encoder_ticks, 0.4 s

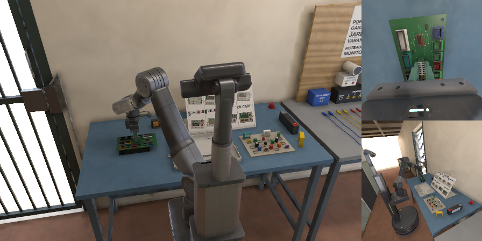R joints -34 44 75 0 60 -57, 559 254 887, 0 0 -100, -100 -1 0, 13. Torso joints 410. Base. Camera -721 185 1771, 84 -12 -53, -16 -99 -3
1665,2553,2903,2047,2734,1403,13,410,0,0,2048

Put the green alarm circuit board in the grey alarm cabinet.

1754,2476,3008,2048,2706,1314,0,410,0,0,2048
